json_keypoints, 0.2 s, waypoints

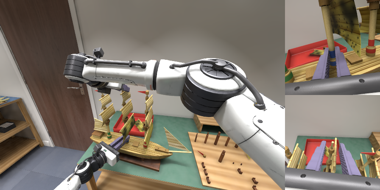R 665 5 438, 76 -39 -52, -46 -89 0, 36. L 663 10 132, 74 -67 -9, -67 -74 0, 15. Base. Camera 161 -14 623, 91 -14 -40, -15 -99 0
{"right": {"points": [573.4, 52.2, 500.3, 677.7, 30.2, 438.5, 652.2, -19.4, 438.2]}, "left": {"points": [574.3, 90.4, 142.2, 650.9, -3.0, 131.8, 674.2, 22.5, 131.8]}, "base": [0.0, 0.0, 0.000]}

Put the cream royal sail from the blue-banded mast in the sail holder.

{"right": {"points": [573.3, 52.3, 500.4, 669.4, 14.3, 438.5, 660.2, -3.4, 438.5]}, "left": {"points": [574.2, 90.5, 142.2, 655.7, 2.5, 131.8, 669.2, 17.3, 131.8]}, "base": [0.1, 0.0, 0.000]}
